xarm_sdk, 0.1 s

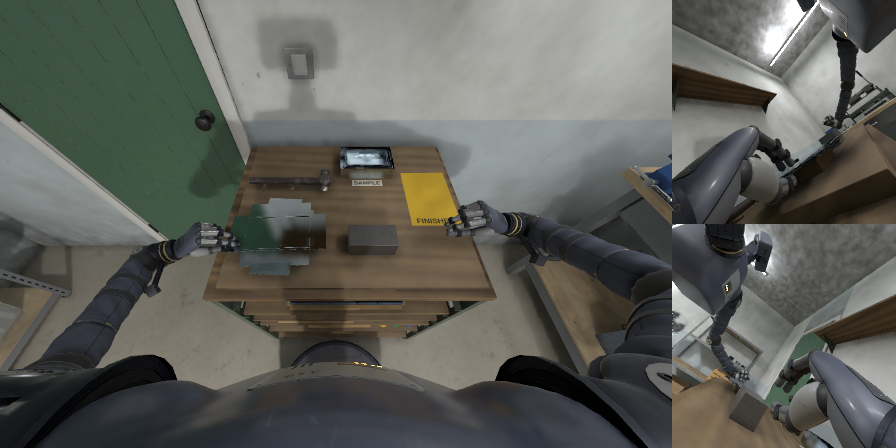R 440 -306 115, -1 90 -43, 0 43 90, 20, tips 15 29 124, 24 64 125, 6 65 126, -10 40 66, -21 39 59. L 430 300 56, 25 -85 -46, -13 44 -89, 10, tips 16 -34 125, 24 -58 126, 6 -60 126, -10 -40 66, -22 -39 60. Base. Head 0 56. Camera 121 0 615, 56 0 -83, 0 -100 0
right.set_servo_cartesian([439.8, -305.5, 115.4, 115.4, 0.1, -179.6])
right.set_gripper_position(177)
right.move_thumb(15.3, 29.3, 124.1)
right.move_index(23.8, 64.1, 125.2)
right.move_middle(6.2, 64.6, 125.7)
right.move_ring(-10.2, 39.9, 66.0)
right.move_little(-21.1, 38.9, 59.3)
left.set_servo_cartesian([429.6, 300.3, 56.5, -117.5, 0.1, -163.9])
left.set_gripper_position(92)
left.move_thumb(15.5, -33.5, 124.6)
left.move_index(23.9, -58.0, 126.0)
left.move_middle(6.4, -59.9, 125.5)
left.move_ring(-10.2, -39.8, 66.3)
left.move_little(-21.6, -38.8, 59.6)
base.move(0.0, 0.0, 0.0)
head.move(0.1, 56.0)

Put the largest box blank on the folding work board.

right.set_servo_cartesian([439.8, -305.3, 115.3, 115.4, 0.1, -179.6])
right.move_thumb(15.2, 28.5, 124.0)
right.move_index(23.8, 64.3, 125.3)
right.move_middle(7.0, 64.2, 125.0)
right.move_ring(-10.3, 40.1, 66.3)
right.move_little(-21.0, 38.8, 59.9)
left.set_servo_cartesian([430.1, 298.9, 61.7, -114.6, 0.0, -163.7])
left.set_gripper_position(1)
left.move_thumb(15.0, -38.5, 124.6)
left.move_index(23.9, -51.1, 126.0)
left.move_middle(6.5, -53.8, 125.6)
left.move_ring(-10.5, -39.8, 66.8)
left.move_little(-20.7, -38.8, 59.2)
base.move(0.2, 0.0, 0.0)
head.move(0.1, 55.9)
